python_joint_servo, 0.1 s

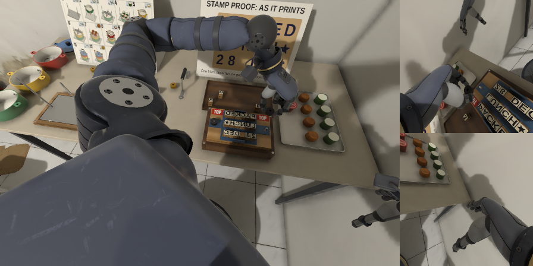R joints 52 45 -59 133 35 -98 69, 458 -147 110, 0 0 -100, 100 0 0, 96, tips 15 -12 123, 21 106 124, 4 106 125, -13 107 122, -28 104 102. L joints 62 66 -59 122 90 -63 -11, 444 191 147, 0 0 -100, -46 89 0, 11, tips 16 -28 124, 15 -65 126, 7 -44 66, -10 -42 59, -21 -41 53. Torso joints 634. Base. Head 56 60. Camera 88 55 548, 28 41 -87, 83 -56 0
right.servo_j([0.907, 0.782, -1.023, 2.314, 0.619, -1.707, 1.198])
right.gripper.move(0.096)
right.move_thumb(0.015, -0.012, 0.123)
right.move_index(0.021, 0.106, 0.124)
right.move_middle(0.004, 0.106, 0.125)
right.move_ring(-0.013, 0.107, 0.122)
right.move_little(-0.028, 0.104, 0.102)
left.servo_j([1.074, 1.158, -1.029, 2.134, 1.566, -1.106, -0.199])
left.gripper.move(0.011)
left.move_thumb(0.016, -0.028, 0.124)
left.move_index(0.015, -0.065, 0.126)
left.move_middle(0.007, -0.044, 0.066)
left.move_ring(-0.010, -0.042, 0.059)
left.move_little(-0.021, -0.041, 0.053)
torso.move(0.634)
base.move(0.000, 0.000, 0.000)
head.move(0.977, 1.047)

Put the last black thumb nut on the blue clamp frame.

right.servo_j([0.909, 0.781, -1.022, 2.317, 0.621, -1.711, 1.200])
left.servo_j([1.020, 1.103, -1.084, 2.111, 1.507, -1.042, -0.244])
left.gripper.move(0.000)
left.move_thumb(0.016, -0.035, 0.123)
left.move_index(0.016, -0.057, 0.124)
head.move(0.976, 1.047)
